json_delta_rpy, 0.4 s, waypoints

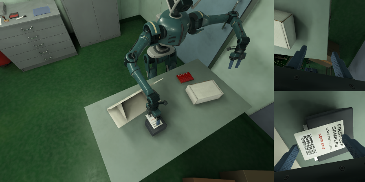R 582 -440 90, 21 1 -98, 97 9 21, 106. L 484 361 181, 40 -15 -90, 19 98 -8, 60. Base. Camera 868 -707 988, -50 23 -83, 41 91 1

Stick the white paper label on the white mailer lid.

{"right": {"position": {"x": 9.6, "y": 0.6, "z": -6.6}}, "left": {"position": {"x": -0.3, "y": -0.2, "z": 0.3}}, "base": {"forward": 0.1, "left": 0.0, "turn_left": 0.0}}
